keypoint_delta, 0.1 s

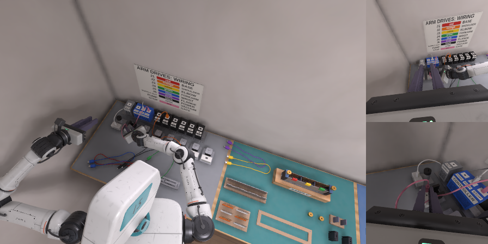R -331 1191 654, -51 58 63, 78 0 63, 11. L -406 839 497, 31 55 78, 93 -1 -36, 21. Base. Camera 1274, 2 86 51, 100 -3 0

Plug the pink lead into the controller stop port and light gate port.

R502502501509500506492500492 L500500500500500500500500500 B500500500
